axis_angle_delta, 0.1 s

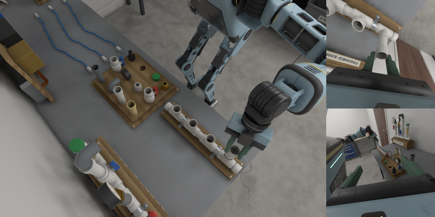R 392 -231 1147, 20 96 -18, 98 -21 -1, 110. L 504 578 1004, 40 15 -90, -36 93 0, 31. Base. Camera 754 592 1637, -24 -38 -89, -79 61 -5

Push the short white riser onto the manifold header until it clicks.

right position: 0.0 0.0 0.0
left position: 0.0 0.0 -1.3; rotation: -0.32 -0.78 0.54 0.1; gripper: 0.0
base: 0.0 0.0 0.0
